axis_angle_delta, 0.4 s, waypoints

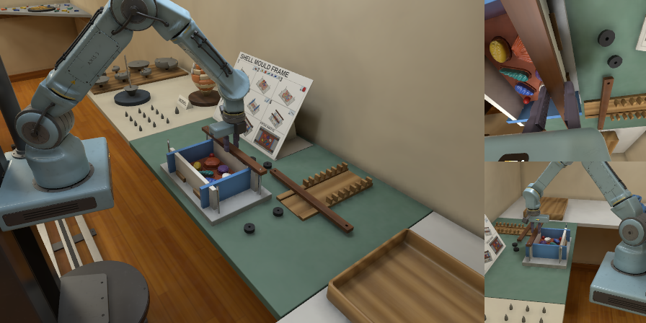R 567 -83 114, 0 -1 -100, 97 25 0, 23. Base. Camera 265 -961 657, 29 78 -55, 94 -35 0

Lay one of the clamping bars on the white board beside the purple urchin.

position: 0.0 0.0 -0.4; rotation: 0.20 -0.08 -0.98 0.1; gripper: 0.0
base: 0.0 0.0 0.0
